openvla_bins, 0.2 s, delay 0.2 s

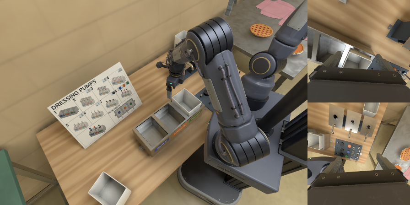R 379 -467 833, 5 55 83, 49 -74 46, 110. L 111 -75 922, 5 55 84, 49 -74 46, 110. Base. Camera 906, -5 -55 -83

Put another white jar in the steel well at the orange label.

114 128 165 129 133 136 255 114 151 105 128 131 133 254 128 128 128
